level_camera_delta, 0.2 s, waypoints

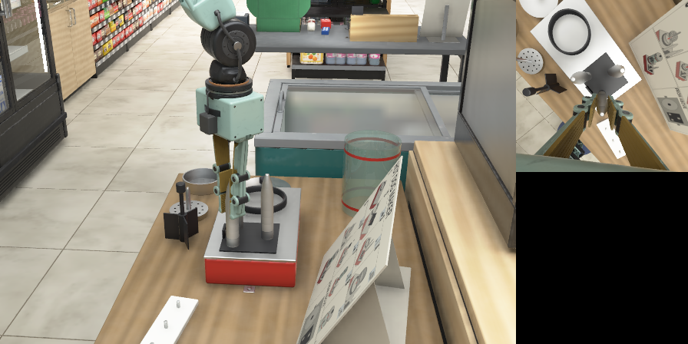R -58 602 1171, 0 100 0, 62 0 -78, 26. Camera 774, 0 41 91, 100 1 0

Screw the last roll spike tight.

R501500500500500500474
